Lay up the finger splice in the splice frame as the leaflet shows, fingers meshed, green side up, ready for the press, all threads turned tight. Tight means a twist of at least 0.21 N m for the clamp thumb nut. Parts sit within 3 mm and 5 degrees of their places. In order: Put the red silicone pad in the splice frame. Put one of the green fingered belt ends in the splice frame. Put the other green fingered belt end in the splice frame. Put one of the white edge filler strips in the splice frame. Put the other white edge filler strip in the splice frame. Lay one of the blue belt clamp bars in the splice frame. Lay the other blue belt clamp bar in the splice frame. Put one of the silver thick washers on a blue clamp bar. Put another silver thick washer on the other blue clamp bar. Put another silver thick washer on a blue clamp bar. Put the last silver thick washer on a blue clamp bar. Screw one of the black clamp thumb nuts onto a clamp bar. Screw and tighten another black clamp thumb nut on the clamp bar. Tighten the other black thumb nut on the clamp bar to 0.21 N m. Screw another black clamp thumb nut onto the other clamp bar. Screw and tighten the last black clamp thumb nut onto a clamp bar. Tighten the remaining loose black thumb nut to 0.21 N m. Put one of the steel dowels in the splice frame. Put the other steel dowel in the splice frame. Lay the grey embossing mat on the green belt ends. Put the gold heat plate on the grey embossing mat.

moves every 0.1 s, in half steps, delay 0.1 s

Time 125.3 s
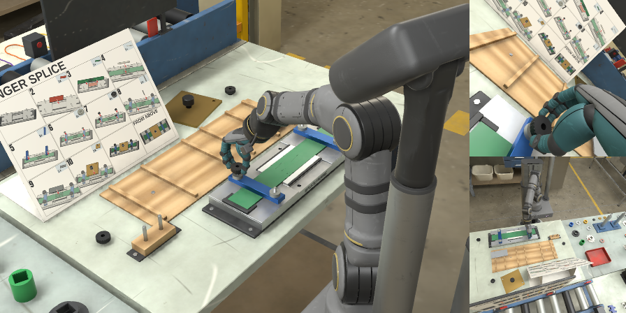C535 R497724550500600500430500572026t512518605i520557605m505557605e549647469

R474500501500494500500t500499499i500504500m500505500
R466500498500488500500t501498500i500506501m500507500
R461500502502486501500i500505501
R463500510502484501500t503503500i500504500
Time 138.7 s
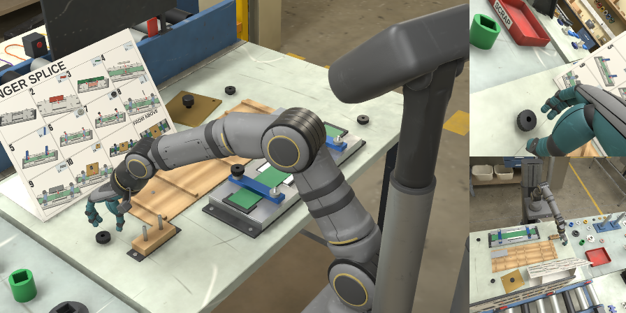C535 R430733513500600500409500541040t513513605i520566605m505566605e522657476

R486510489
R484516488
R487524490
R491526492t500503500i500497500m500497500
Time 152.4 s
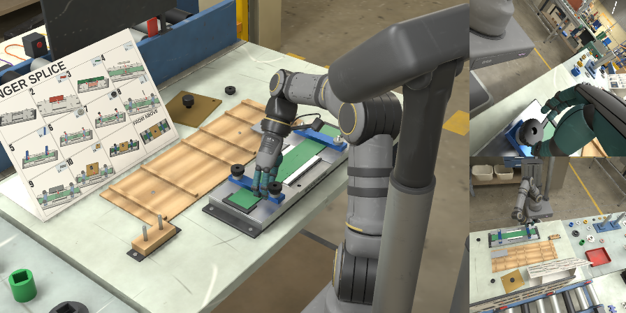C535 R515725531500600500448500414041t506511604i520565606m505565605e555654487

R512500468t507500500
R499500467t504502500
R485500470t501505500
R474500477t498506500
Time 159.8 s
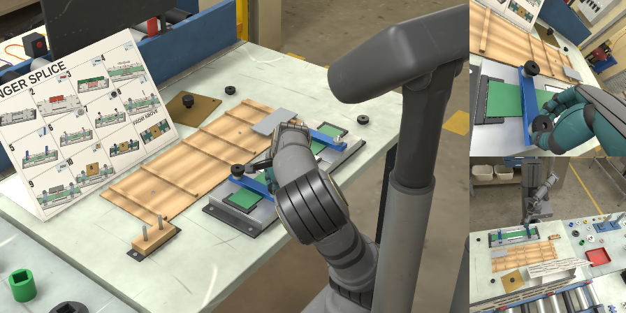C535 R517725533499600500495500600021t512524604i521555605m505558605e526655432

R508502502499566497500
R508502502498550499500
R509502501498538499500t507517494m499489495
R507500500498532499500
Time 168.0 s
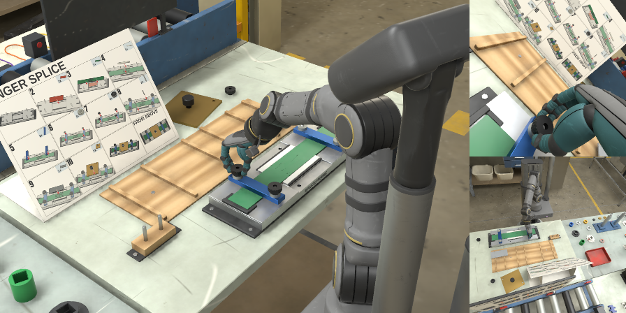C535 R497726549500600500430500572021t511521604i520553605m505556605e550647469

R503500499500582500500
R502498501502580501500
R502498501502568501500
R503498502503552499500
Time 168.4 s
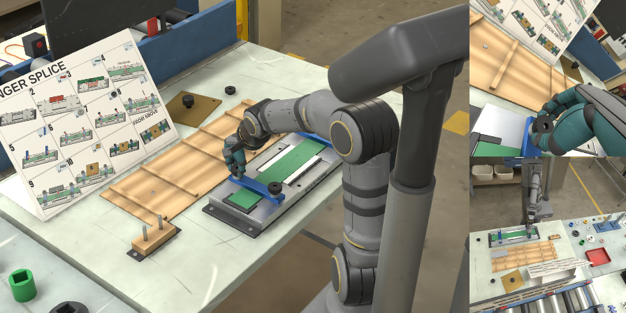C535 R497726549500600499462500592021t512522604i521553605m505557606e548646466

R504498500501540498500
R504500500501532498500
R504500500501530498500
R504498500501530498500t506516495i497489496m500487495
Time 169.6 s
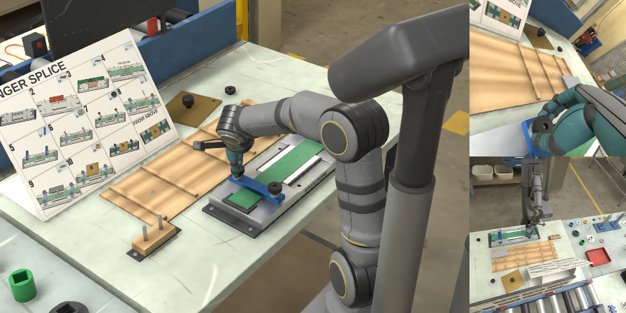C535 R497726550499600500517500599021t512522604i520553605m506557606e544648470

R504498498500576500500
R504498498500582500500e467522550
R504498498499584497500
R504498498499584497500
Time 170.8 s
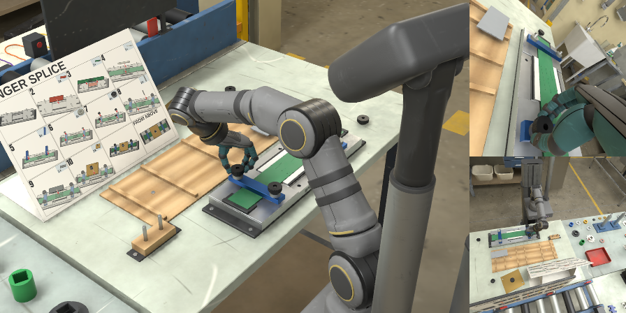C535 R498726550500600501597500525021t512521604i520553605m507556605e530660489

R500498493498530499500t508517495m498488495
R500498493498530499500
R500498493498530499500
R500498493498530499500
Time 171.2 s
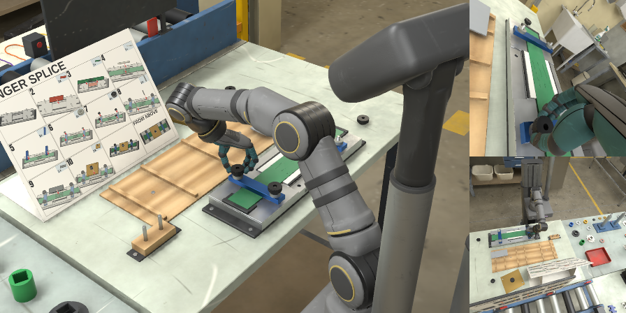C535 R498726550500600501600500509021t513521604i520553605m506556605e528663491

R498498492498528499500
R498498492498528499500
R498498492500528500500
R498498492500528500500
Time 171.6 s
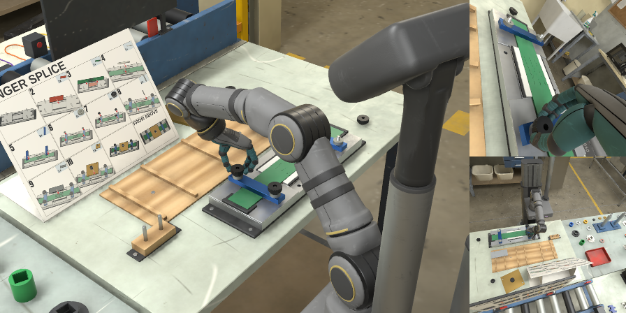C535 R498726550500600501600500492021t513521604i520553605m506556605e526666494

R497498493498522499500
hold
hold
hold
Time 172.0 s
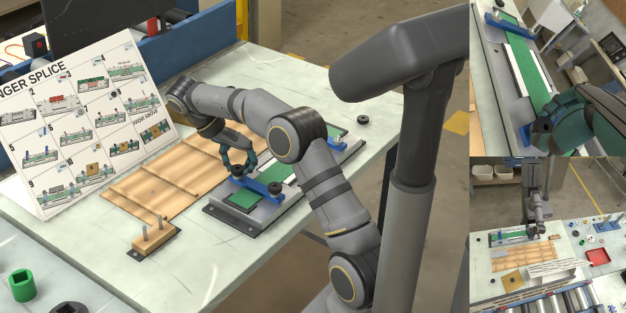C535 R498726551500600501599500483021t513521604i520552605m506556605e525668495

hold
R501498498500500500500
hold
hold
R499498497
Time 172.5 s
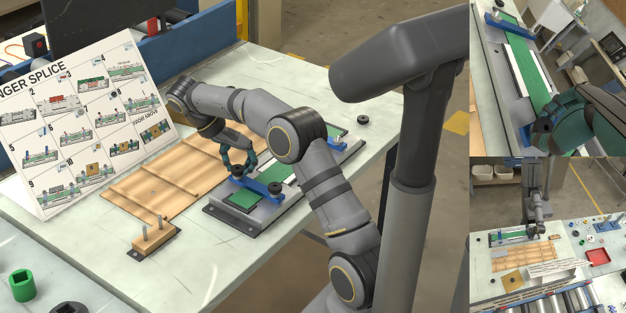C535 R498726551500600501599500484021t513521604i519552605m505556605e525667495

R500498500500500500500
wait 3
Rt506517495i499492497m499489496
Rt503508498i500496498m500495498
Rt500499500i500501500m501500500
Rm500501500
Rt501499500i499502500m500501500
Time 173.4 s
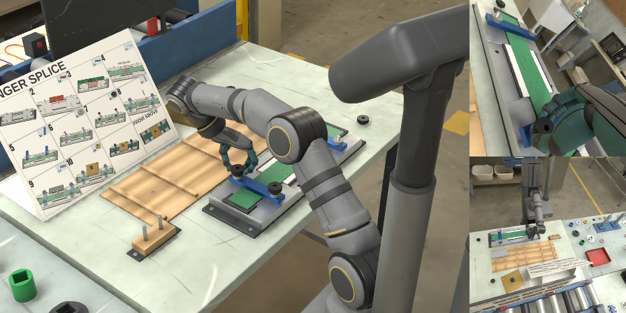C535 R498726551500600501599500484022t512520604i520552605m506557605e525667495

Rt501498500i499502500m499502500
Rt501497500i500503500m500503500
Rt500496500i500508500m500504500
Rt500498500i501509500
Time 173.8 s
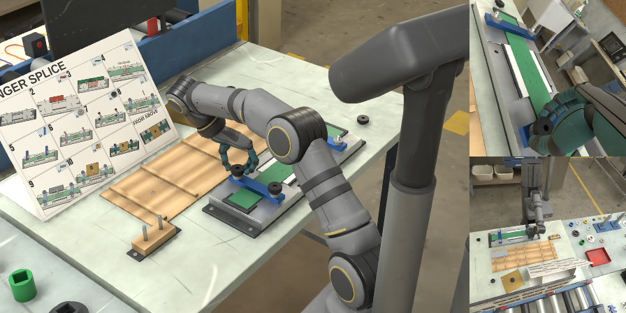C535 R498726551500600501599500484029t513517604i519556605m505560606e525667495

Ri500505500
Ri500502500
R499492497498502499500t500499500i500501500m500502499
R497478493
R497466493
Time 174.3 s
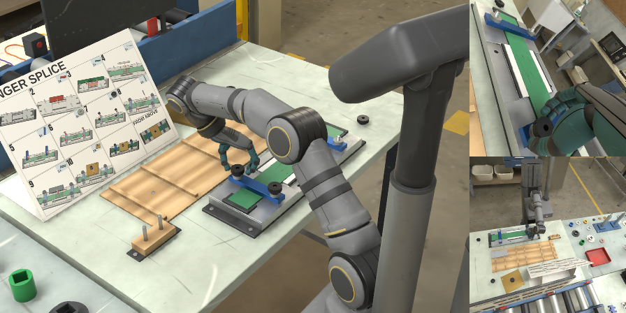C535 R498725551500600501599500484035t513515604i520563605m505563605e525668495

R499458495m500501500
R499464497
hold
hold
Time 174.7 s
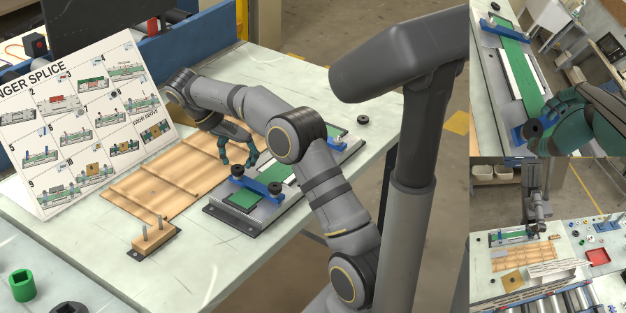C535 R498719550500600501599500483037t513515604i520564605m506564605e525667494

hold
hold
hold
B501497500
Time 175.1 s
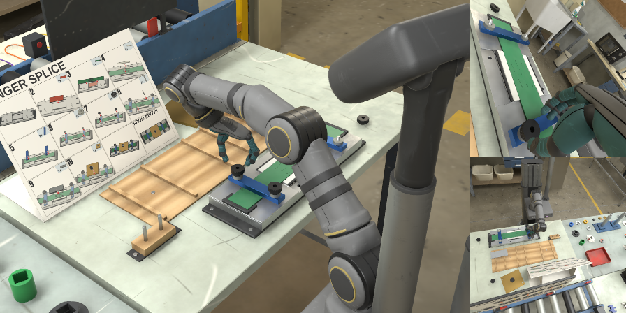C535 R498719549500600500599500483037t513515604i520564605m506564605e525667494

B503489500
B506478500
B509468500
B512458500
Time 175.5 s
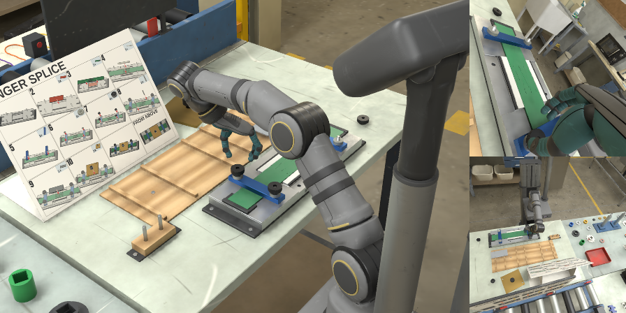C535 R500719555500600501599500483037t513515604i520564605m506564605e527667498

B514450499
B516443499
B517438500
B518436500
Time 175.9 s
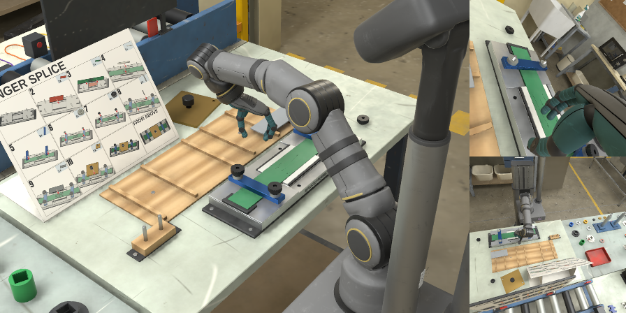C535 R510719576500600501599500483037t513515604i520564605m506564605e535667518

B518435499
B518436499
B517439500
B516444500
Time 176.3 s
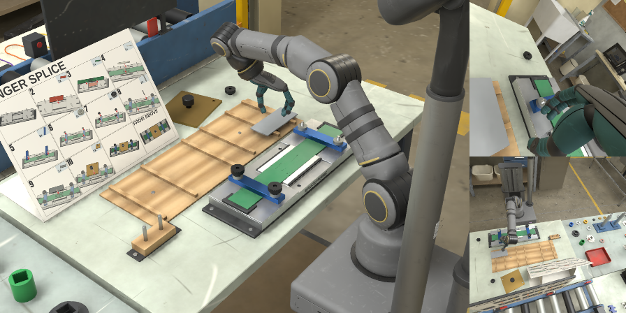C535 R521719603500600500598500483037t513515604i520564605m506564605e547667544

B514451500
B512459499
B509468499
B506479500
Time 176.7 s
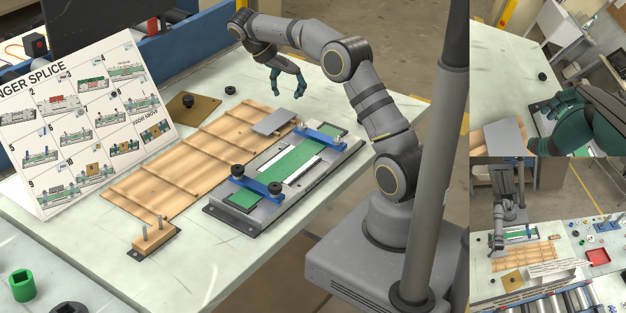C535 R530719624500600500598500483037t513515604i520564605m506564605e557667568

B502490500
hold
hold
hold
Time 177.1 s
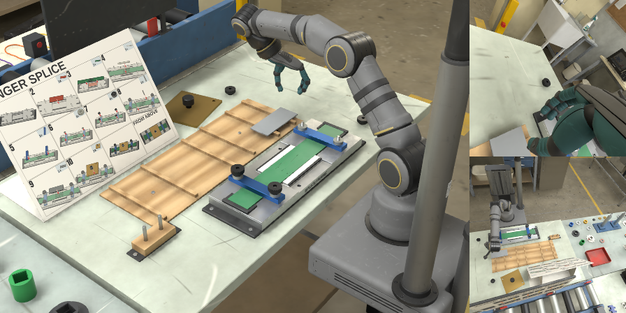C535 R532719626500600500598500483037t513515604i520564605m506564605e558667570

hold
R494500506500490500500t500498500i500502500m500501500
R487502513500476500500
R475506527500452500500
R463510538500428500500
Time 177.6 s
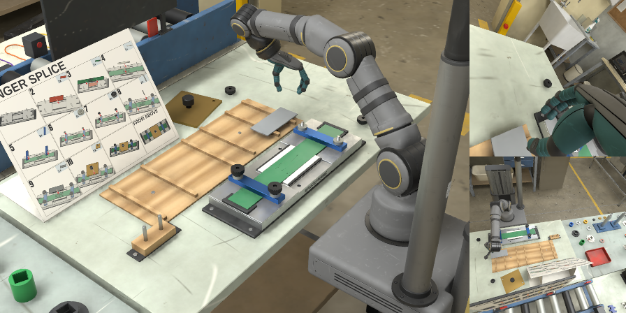C535 R531719626500600500599500487039t512514604i520565605m506565605e558667570

R452512548500410500500
R447512554500398500500
R444512558500394500500
R443512559500390500500
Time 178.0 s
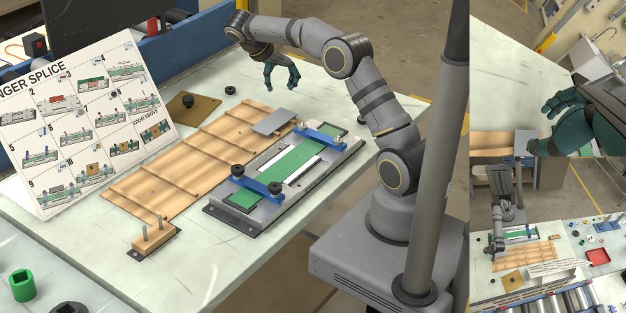C535 R523721634500600500593500536040t512513604i520565605m506565605e557666569

R442514558502390501500
R442512558502390501500e529488506
R442514558502390501500
R441514560502390501500
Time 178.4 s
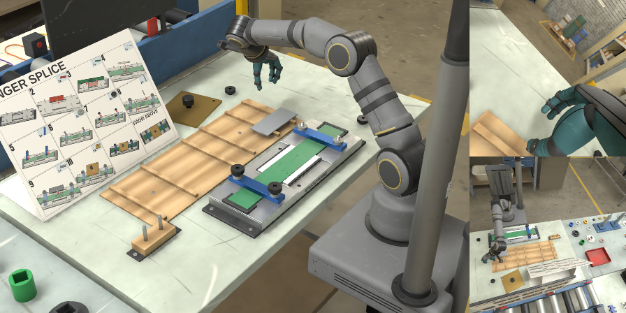C535 R516723642500600499563500578040t512513604i520565605m506565605e559665568

R441514560502390501500
R443516559502390501500
R443518559501390503500
R443520559501392503500
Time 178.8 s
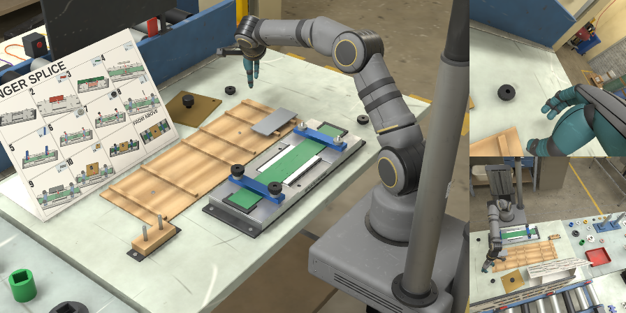C535 R505726653501600499500501600040t512513604i520565605m506565605e564668574

R448522555502402504500
R460524548502418504500
R474524536502442504500
R487522522501466503500
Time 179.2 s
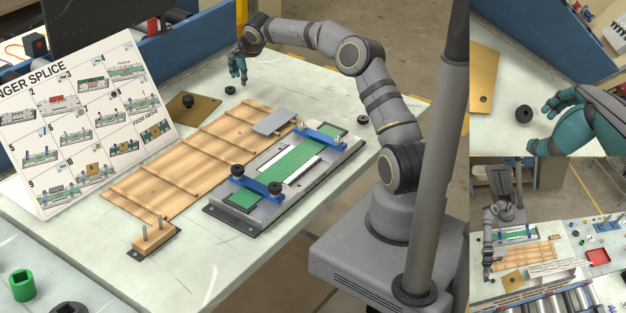C535 R498730661501600499451501587040t512513604i520565605m506565605e566678584

R494516510
hold
hold
hold
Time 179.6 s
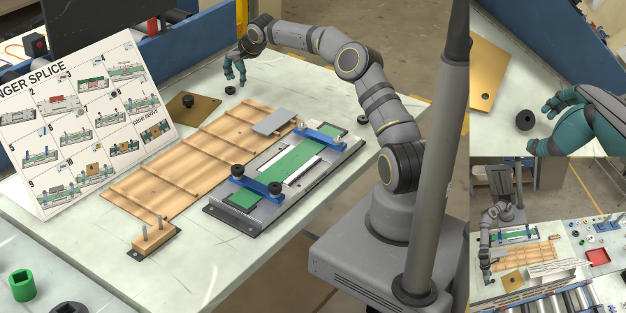C535 R496732663500600500442500581040t512513604i520565605m506565605e566681585

hold
R494502499
R489504498
R481510496
R477516496
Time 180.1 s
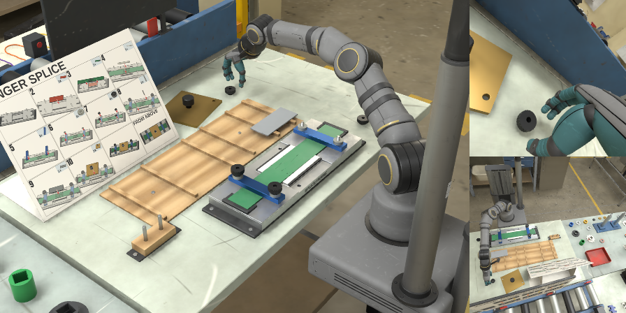C535 R496733663500600500442500581040t512513604i520565605m506565605e566681585

R479522497
R486528496502498501500t500503500i500498500m500498500
R494526499t500505500i500495500m500496500
R498522499m500496500
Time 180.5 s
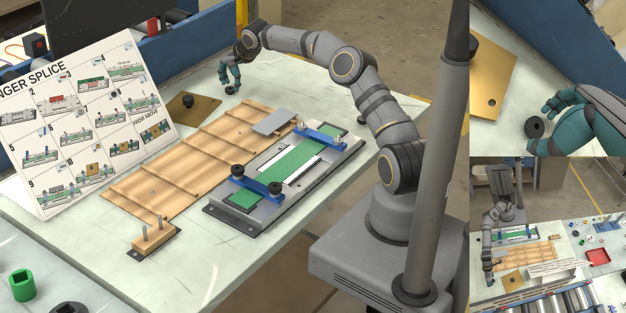C535 R492737662500600500442500581038t513514604i520564605m506564605e564684585

R500514500500500500500t500504500i500496500m500496500
Rt500503500i500496500m500496500
Rt500503500i500496500m500496500
Rt500503500i500496500m500496500
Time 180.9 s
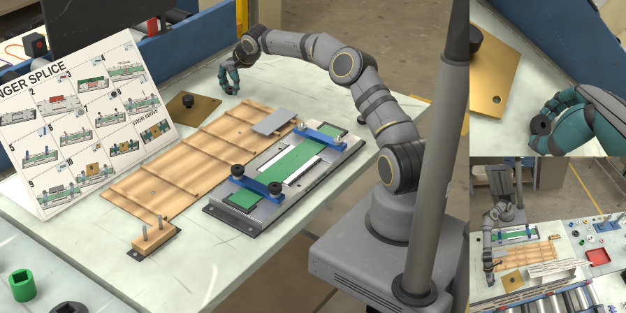C535 R492739662500600500441500581029t513518604i520559605m505560605e564684586

R500500500t500503500i500496500m500496500
Rt500499500i500501500m500501500
R500498500t500504499i500499499m500499499
R500486500t501509498i500497499m500497499
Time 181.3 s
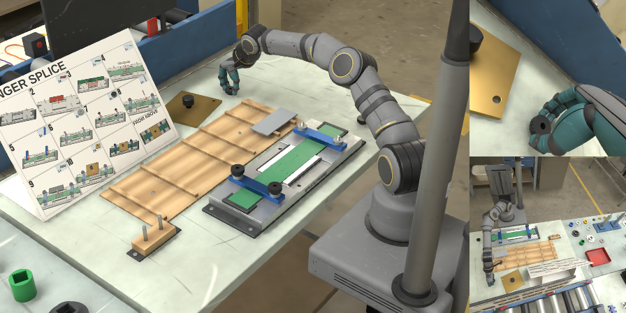C535 R492739662500600500442500581026t513519604i520557605m506558605e563684586

R501468498t501511498i500495499m500495499
R504436493
R509410489i499494499m500495498e513470489
R515398483t501509498
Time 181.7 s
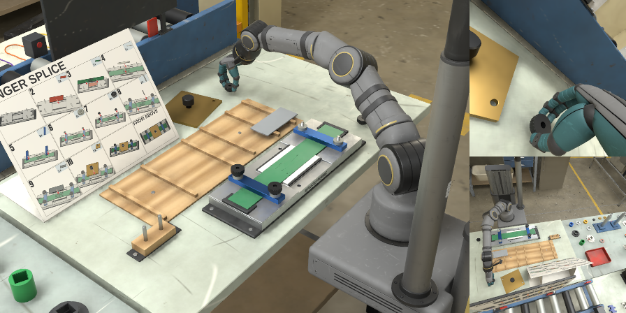C535 R492733662500600500442500581023t513521604i521557605m506557605e564681585

R516404481
R513432482t501510498
R508464486
R507486492
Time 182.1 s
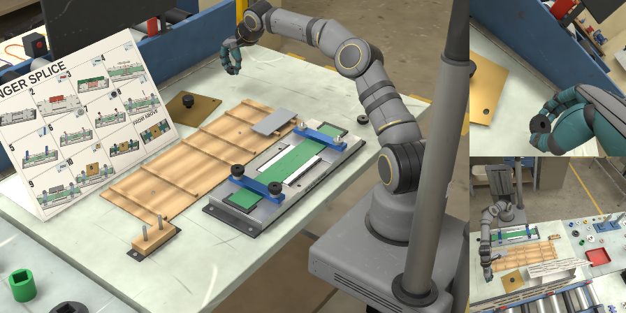C535 R495720659500600500442500581023t513521604i520557605m506556604e567676582

hold
hold
hold
hold
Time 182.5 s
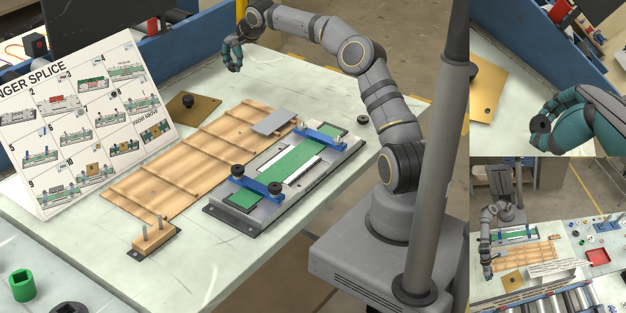C535 R495719658500600500442500581023t513521604i520557605m506556604e567675582

B496501500
B485504500
B471508500
R503494495 B458512501
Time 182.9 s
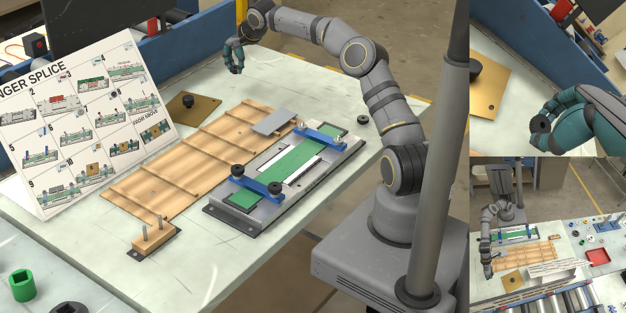C535 R497719655500600500442500581023t513521604i520557605m506556604e569675580

B449514501
B446514501
B450513500
B460511500
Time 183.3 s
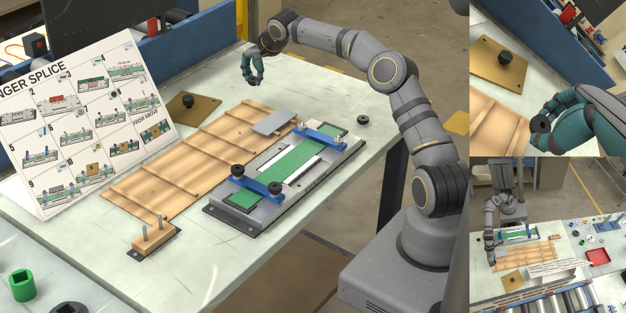C535 R510719636500600500441500581023t513521604i520557605m506556604e581675563

B473508500
B488504500
hold
hold
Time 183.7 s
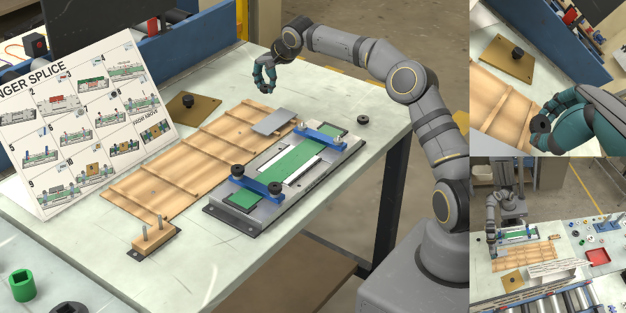C535 R516718628500600500441499581023t513521604i520557605m506556604e588675552

hold
hold
hold
hold
R505498496500490500500
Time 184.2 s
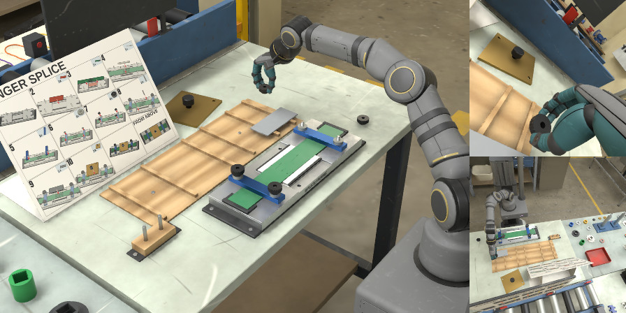C535 R516719629500600500441500581023t513521604i520557605m506556604e588675553

R510498487500480500500
R520496475500458500500
R530496462500438500500
R542496450500420500500
